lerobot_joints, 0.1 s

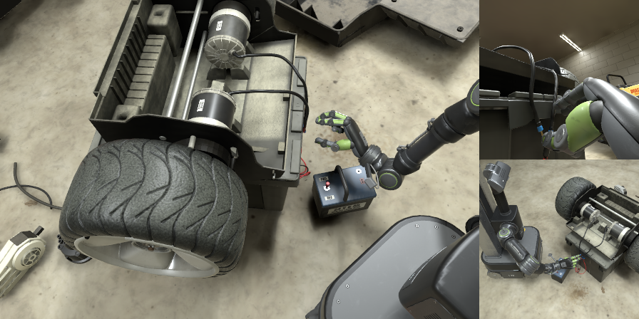R joints 91 51 28 107 -60 89 17, 506 -148 257, 80 56 -20, 52 -49 70, 39, tips 16 22 113, 25 76 114, 7 79 114, -12 46 64, -26 44 58. Torso joints 125. Camera 172 295 1119, 42 -23 -88, -63 -77 -10
{"j1.pos": 90.6, "j2.pos": 51.5, "j3.pos": 27.5, "j4.pos": 106.7, "j5.pos": -60.1, "j6.pos": 88.7, "j7.pos": 17.2, "grip.pos": 47, "thumb_x.pos": 16.2, "thumb_y.pos": 21.7, "thumb_z.pos": 113.3, "index_x.pos": 25.3, "index_y.pos": 75.6, "index_z.pos": 113.9, "middle_x.pos": 7.1, "middle_y.pos": 78.6, "middle_z.pos": 114.1, "ring_x.pos": -12.0, "ring_y.pos": 46.1, "ring_z.pos": 63.6, "little_x.pos": -26.0, "little_y.pos": 43.8, "little_z.pos": 58.2, "t1.pos": 124.5}

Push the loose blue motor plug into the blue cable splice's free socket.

{"j1.pos": 90.9, "j2.pos": 53.2, "j3.pos": 29.5, "j4.pos": 110.9, "j5.pos": -54.4, "j6.pos": 86.3, "j7.pos": 20.2, "grip.pos": 47, "thumb_x.pos": 15.7, "thumb_y.pos": 21.5, "thumb_z.pos": 112.8, "index_x.pos": 25.5, "index_y.pos": 78.8, "index_z.pos": 113.7, "middle_x.pos": 6.5, "middle_y.pos": 78.6, "middle_z.pos": 113.5, "ring_x.pos": -12.1, "ring_y.pos": 45.9, "ring_z.pos": 64.1, "little_x.pos": -25.9, "little_y.pos": 43.8, "little_z.pos": 58.7, "t1.pos": 124.5}
